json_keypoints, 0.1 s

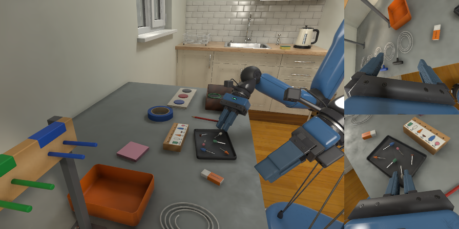R 538 -18 38, 45 53 -72, 77 -64 0, 16. L 497 336 139, 72 20 -66, -41 -65 -64, 94. Camera 642 657 409, 11 -89 -44, -99 -13 0
{"right": {"points": [484.7, -81.9, 124.4, 524.2, -6.7, 37.8, 552.0, -30.0, 37.8]}, "left": {"points": [410.3, 311.1, 218.4, 473.5, 298.4, 102.2, 519.8, 372.7, 175.2]}}

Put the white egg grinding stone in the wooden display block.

{"right": {"points": [488.6, -76.8, 114.1, 528.2, -1.6, 27.5, 556.0, -24.8, 27.5]}, "left": {"points": [410.2, 311.1, 218.1, 473.5, 298.4, 101.9, 519.8, 372.7, 174.9]}}
